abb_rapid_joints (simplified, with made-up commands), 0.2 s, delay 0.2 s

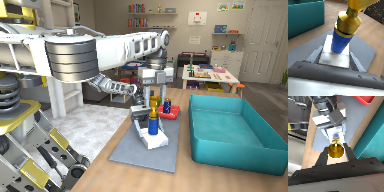R joints 88 26 -82 79 -93 97 -55, 515 -118 164, 0 0 -100, 95 31 0, 47. L joints 41 11 -54 78 -113 46 -34, 511 -105 29, 26 -79 -56, -95 -32 0, 80. Torso joints 353. Base. Camera 434 -677 384, 7 94 -33, 100 -7 2
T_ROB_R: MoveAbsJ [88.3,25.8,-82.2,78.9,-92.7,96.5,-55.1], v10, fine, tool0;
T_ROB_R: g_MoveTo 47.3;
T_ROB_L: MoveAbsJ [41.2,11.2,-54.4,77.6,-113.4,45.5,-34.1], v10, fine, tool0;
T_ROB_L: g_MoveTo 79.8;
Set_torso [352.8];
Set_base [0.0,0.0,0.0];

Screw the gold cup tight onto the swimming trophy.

T_ROB_R: MoveAbsJ [87.7,25.9,-81.3,79.1,-93.5,97.0,-3.8], v20, fine, tool0;
T_ROB_R: g_MoveTo 37.3;
T_ROB_L: MoveAbsJ [41.3,11.2,-54.5,77.5,-113.6,45.8,-33.9], v10, fine, tool0;
T_ROB_L: g_MoveTo 69.4;
Set_base [-0.1,0.0,0.0];
